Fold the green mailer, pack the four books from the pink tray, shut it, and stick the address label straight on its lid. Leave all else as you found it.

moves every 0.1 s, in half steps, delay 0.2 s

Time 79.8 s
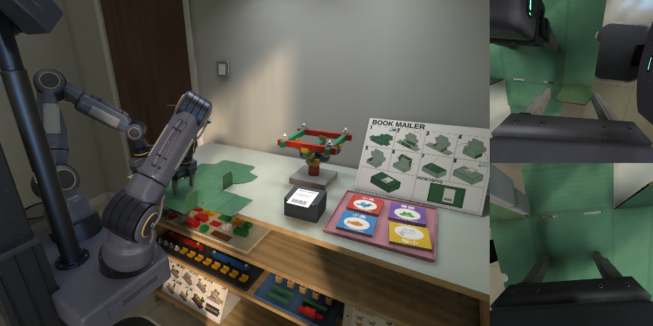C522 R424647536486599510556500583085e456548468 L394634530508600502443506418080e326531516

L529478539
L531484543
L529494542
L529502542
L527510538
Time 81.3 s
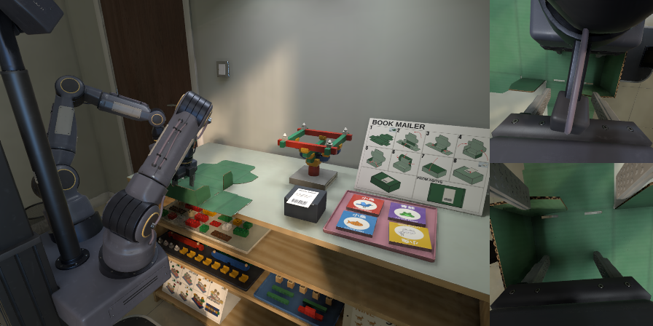C522 R424647536486599510556500583085e456548468 L408626550508600502443506418079e335537526

L544498562490500508512
L552514573486500510500
L548520570486500510503
L533538550491500506500
L519554525496500502500
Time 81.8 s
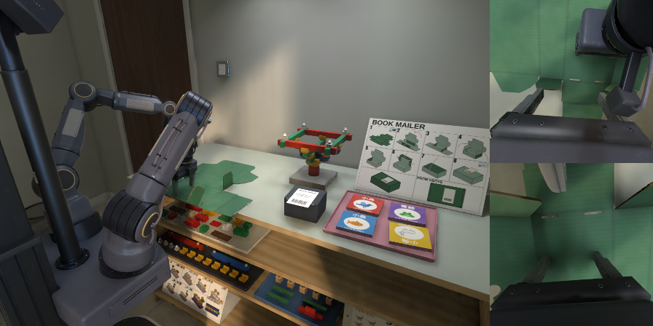C522 R424647536486599510556500583085e456548467 L416623562503600495443497418106e346545534

L508552510
L500542503
L498524499
hold
hold
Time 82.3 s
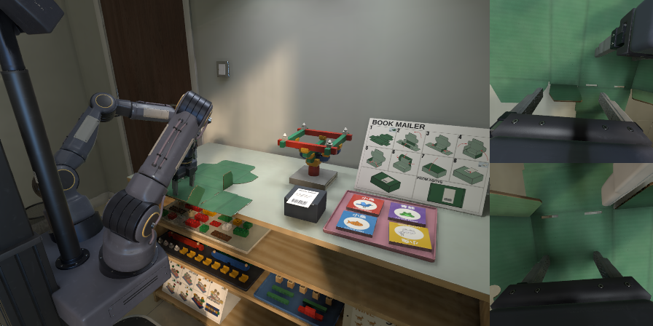C522 R424647536486599510556500583085e456548467 L422635570499599490443491418110e355556541

hold
L497502493
L494504488
L490498486e490498500
L490490486499502502500e488496499
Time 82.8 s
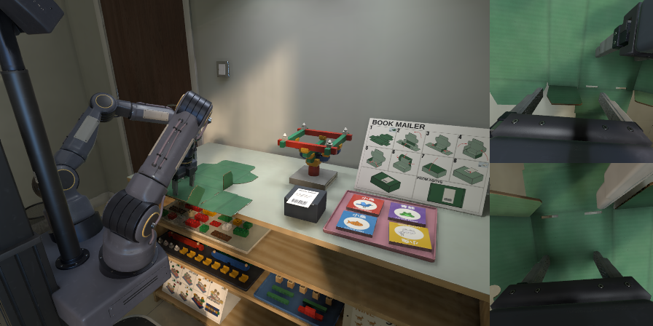C522 R424647536486599510556500583085e456548467 L421636569500599490443492418110e355556541

L490480483498502503500
L487472476494500505500
L482468470491500506500
L478468465491500506500
L473470459487500508500
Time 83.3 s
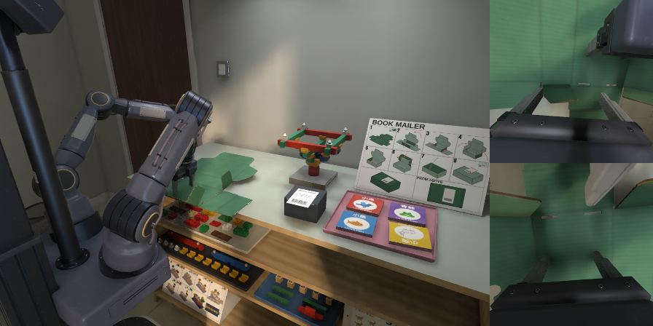C522 R424647536486599509556500583086e456548467 L419631565498599488443489418110e352553540

L470474455486500510500
L469482454486500510500
L468488451486500510500
L467496453486500510500
L470504455489500509500
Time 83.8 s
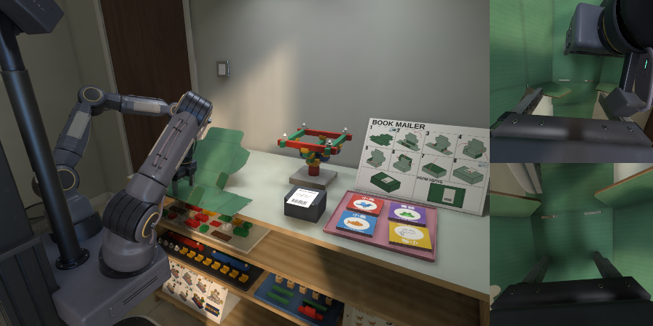C522 R424647536486599510556500583086e456548467 L412624556492597479444478420110e348548537

R500514497 L471510458
L473514462
L478518468
L483518476497500500500
L489518485503500495500
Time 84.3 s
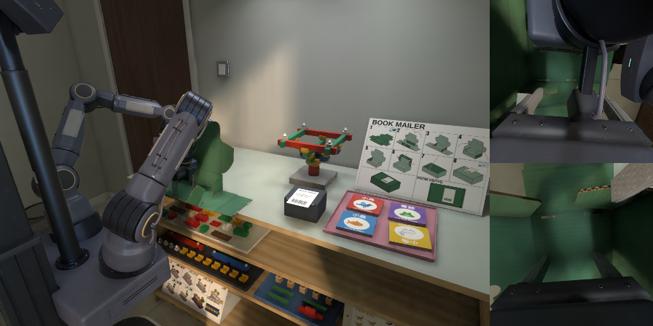C522 R424647536486599510556500583086e456548468 L405625545488596475445472421109e343545534

L492520490509502494500
L492522490512500494500
L494522491510500492492
L498520496501500498500
L506520509495500504479
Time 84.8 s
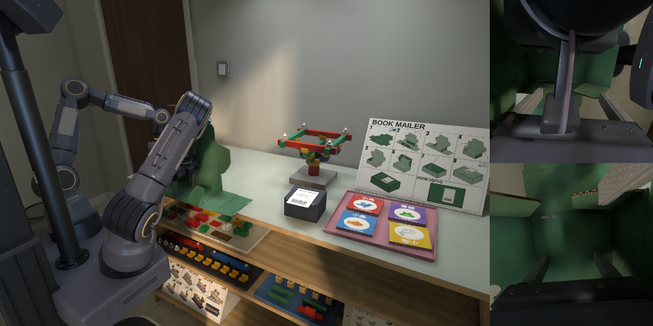C522 R424647536486599510556500583085e456548468 L403628543496599485444485419110e338540530

L510520514
L506522512500500500487
L506522512
L506522509504500498488
L506524512508500496500
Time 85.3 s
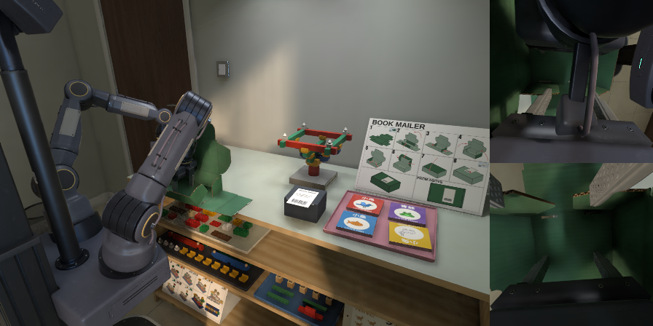C522 R424647536486599510556500583086e456548468 L405628546494598481444481420075e340543532

L504522508508500496489
L506526509509500494500
L506526509510500492491
L508528510515500489500
L505524506518500488496
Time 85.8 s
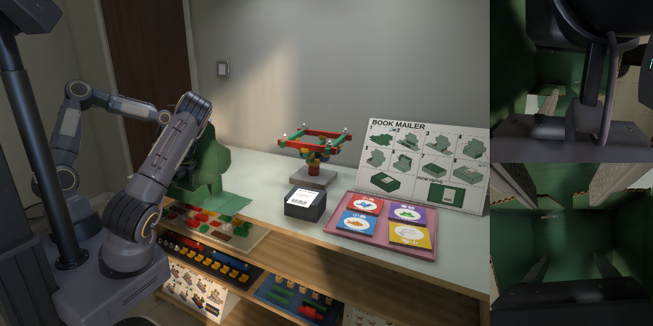C522 R424647536486599510556500583086e456548468 L407630548498599488443489418043e340542532

L508524503513500492500
L508522499
L512522494
L515522493498502499500
L511522495
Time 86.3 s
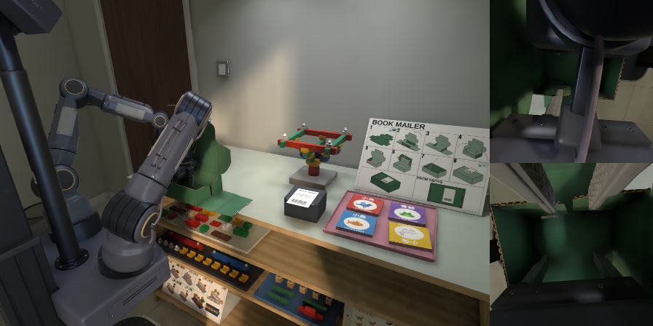C522 R424647536486599510556500583086e456548468 L409631549504600499443501418033e339540529

hold
hold
hold
R500494493500500500489
R500470490500500500471
R501440488
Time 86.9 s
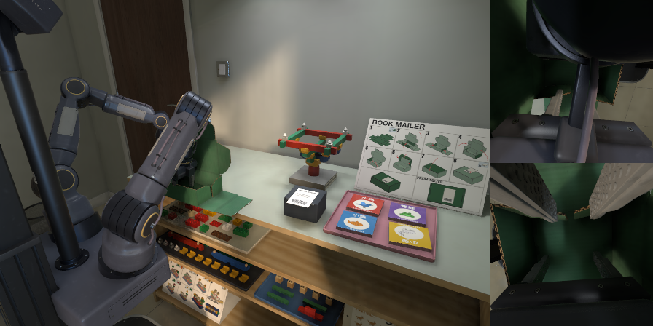C522 R424647536486599510556500583086e456548468 L410631548505600499443502418034e339540529

R502424487500500500460
R503416485500502500460
R508420481499504502460
R526434467497516505464
R546452452494528508472
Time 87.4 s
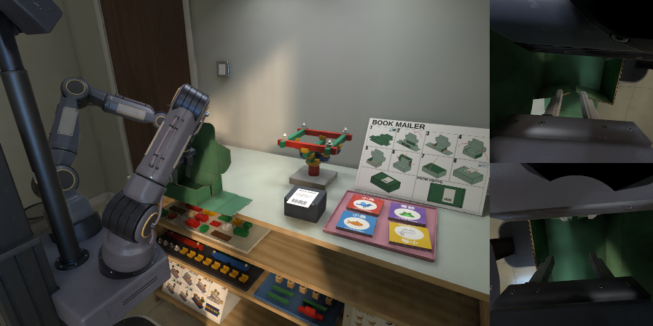C522 R424631533486599510556500583060e455541459 L410631548505600498443502418034e339540529

R564470440492540511500
R571488437491546513487
R573494434491548513500
R573494434491546513496
R576496433490548515500
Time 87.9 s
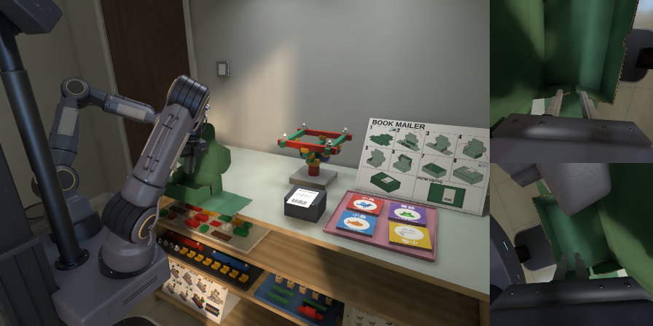C522 R439619518480597510580511559012e459533437 L410631548505600498443502418034e339540529

R572500435491550516494
R565508438490554515500
R561520440489558516500
R553532444487560518500
R542540454489560516500
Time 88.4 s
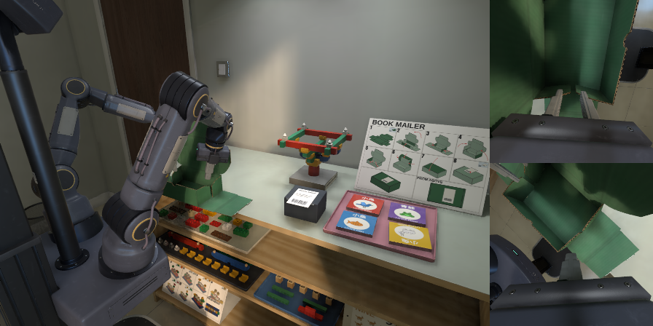C522 R459620500471595514595527513000e459530422 L410631548505600498443502418034e339540529

R535548456489560516500
R530550460489558516500
R525544468491548513500
R518532478493534510500
R508516489497518505500
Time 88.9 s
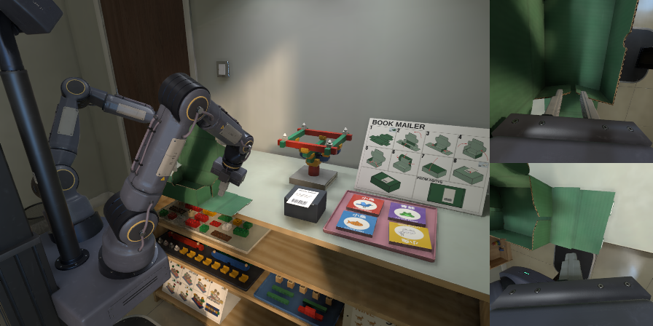C522 R469630488466592521584540462000e460531419 L410631548505600498443502418034e339540529

hold
hold
R499498502500500500500
R503500500
R517512490
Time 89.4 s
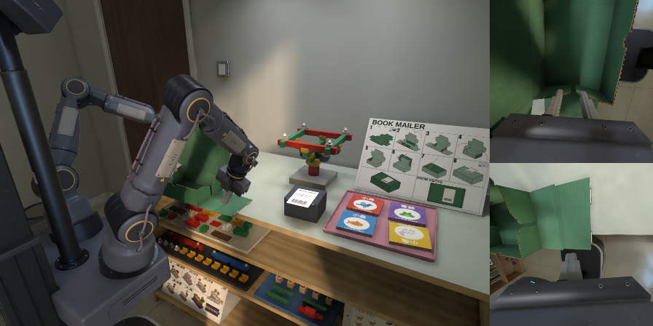C522 R472635485465591524575542448000e462532419 L410631548505600498443502418034e339540529

R534528480
R540546474e533522501
R537558475
R523560484
R505556496
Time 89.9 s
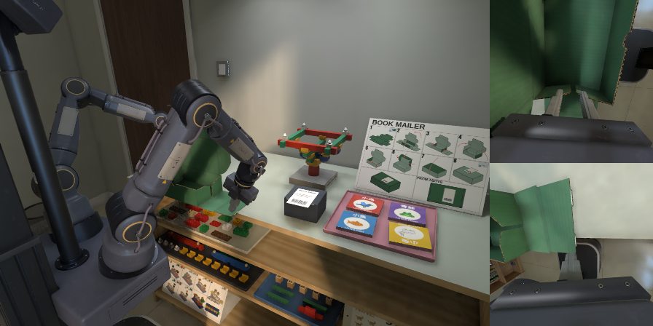C522 R479642480465591524574542448000e466535419 L410631548505600498443502418034e339540529

R491536506
R483514510
R483504510
R487496508
R491476506
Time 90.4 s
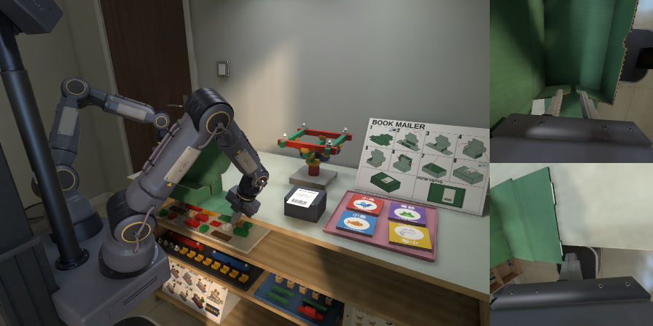C522 R479652480465591524574542448000e473540423 L411631548505600498443502418034e339540529

R492456504
R489438509
R484428513
R475424519
R467422523
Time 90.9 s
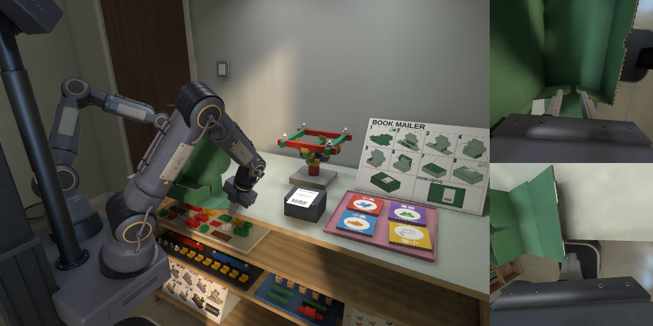C522 R476642482466591524574542448000e468536420 L411631548505600499443502418034e339540529

R458428529
R452432535500500500515
R452444537
R456456542503500500535
R464472548507504497500
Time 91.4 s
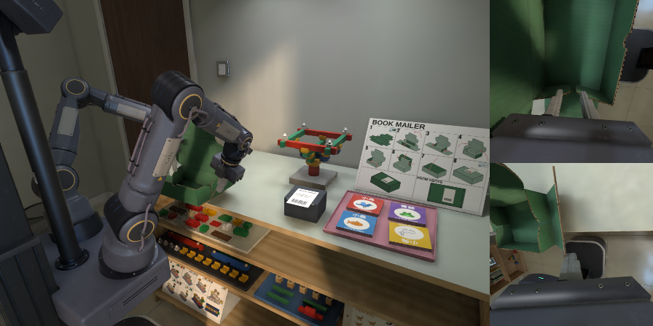C522 R465621490466591524575542448000e456529415 L411631548505600499443502418034e339540529

R467486555512506494540
R466500559518510488537
R465510564523512484527
R472522561524514483500
R480532560524514483500
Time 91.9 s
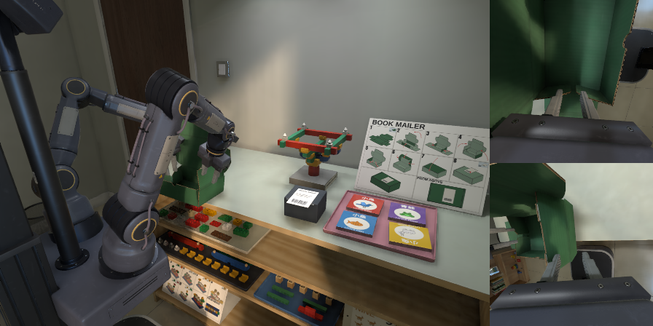C522 R455619505476589538575542448054e454528417 L411631548505600498443502418034e339540529

R484538557524514483500
R488542555524514483496
R501542544520514482500
R513542531515512479493
R515544520506508475500
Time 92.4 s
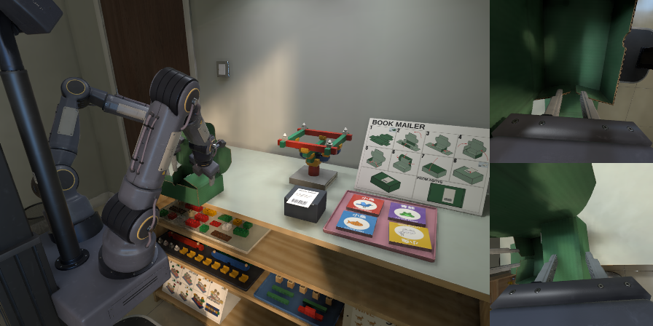C522 R452629520495582558575541448054e453528429 L411631548506600499443502418034e339540529

R515542513495504472500
R511534508488502472492
R512522501486502475487
R508518499486502478500 L496520499
R507520500486500478489
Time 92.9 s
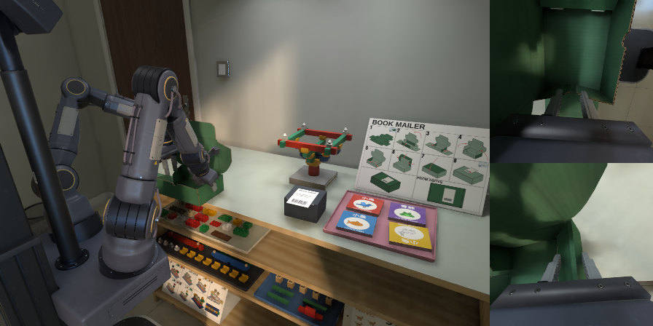C522 R455638523515582556580523445036e438526444 L411631548506600499443502418034e339540529

R512514494485500480500
R513510492487500481474
R514508490489502488500
R513506492
R511506491493502495500
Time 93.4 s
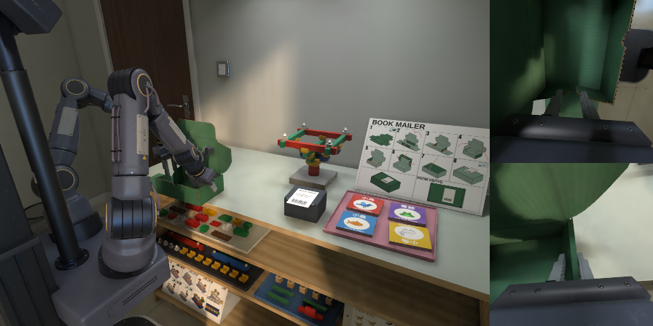C522 R457640522529583547583503444023e418528454 L411631548506600499443502418035e339540529

R510504492
hold
hold
hold
hold
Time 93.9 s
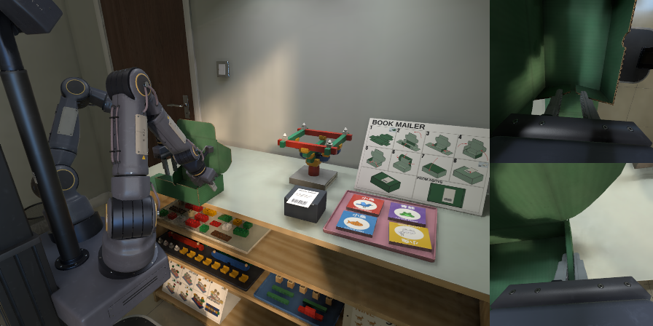C522 R458639522530583546583501444009e417528454 L411631548506600499443503418035e339540529

L497508498
L497494498
L497482498
L498470496499500502489
L496456492500498500500
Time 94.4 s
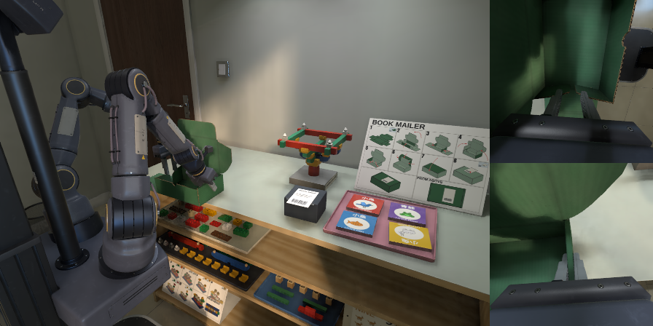C522 R458639522531583546583500444009e416528454 L410630548505600498443501418036e339540529

L488448489498494499479
L471456492491474499500
L455472498486454500495e460490484
L447486502481442499500e459492486
L445496506478438500500
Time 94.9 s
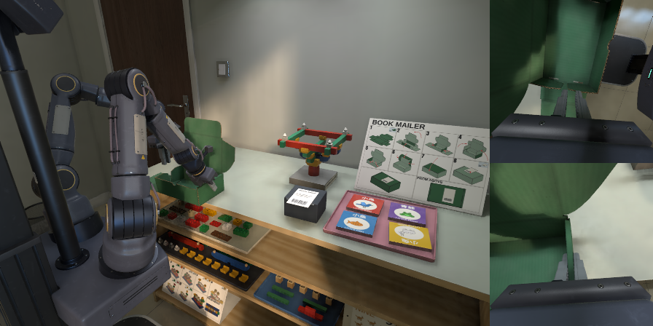C522 R458639522531583546582500443008e416528454 L406619547506600494455498411009e334536524

L447502507478440500500
L449506506481440499491
L448514508481438499500
L452520510480440498500
L450530512478438500500
